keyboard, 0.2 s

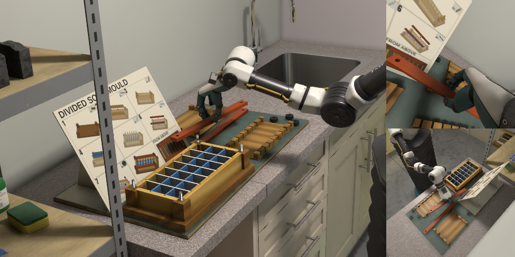R 14 711 1759, -2 100 2, -75 -3 66, 22, tips 15 29 124, 24 66 125, 6 66 125, -10 41 57, -22 42 51. Base. Camera 815, -2 39 92, 100 6 0

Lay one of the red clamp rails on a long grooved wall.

> a23 r18 s31 e3 x15
